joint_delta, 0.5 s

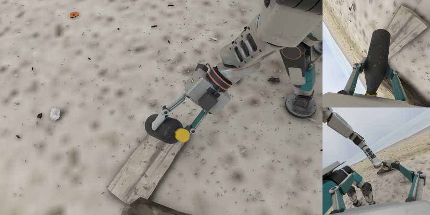R joints 62 12 -48 64 -93 90 -116, 473 78 452, -40 91 -7, 87 36 -33, 144. L joints 40 38 -64 67 129 75 3, 408 543 169, 42 62 -66, -74 -19 -64, 64. Torso joints 42. Camera 147 908 864, 37 -48 -80, -85 -52 -7

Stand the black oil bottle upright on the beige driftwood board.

R501501500502500500501501 L557484412404437487186495
